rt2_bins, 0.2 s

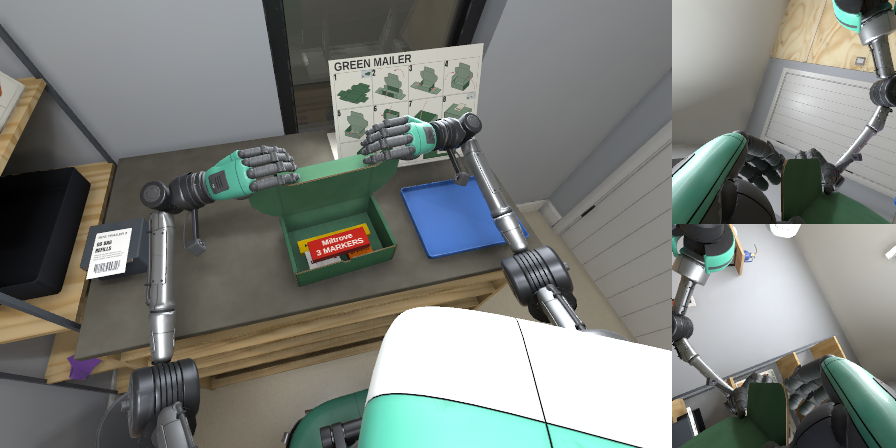R 571 -86 235, 18 92 -34, -53 38 75, 41, tips 13 19 124, 21 76 126, 4 76 125, -12 76 122, -28 79 109. L 560 92 236, 29 -89 -34, 49 45 -75, 40, tips 13 -20 124, 21 -75 125, 4 -76 125, -12 -76 121, -27 -78 110. Base. Camera 154 98 679, 53 -14 -84, -25 -97 1

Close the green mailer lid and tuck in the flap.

0 125 128 115 130 104 127 142 128 127 128 128 128 128 128 128 128 128 128 128 128 128 128 126 128 115 129 105 129 136 129 130 128 128 128 128 128 128 128 128 128 128 128 128 128 128 128 128
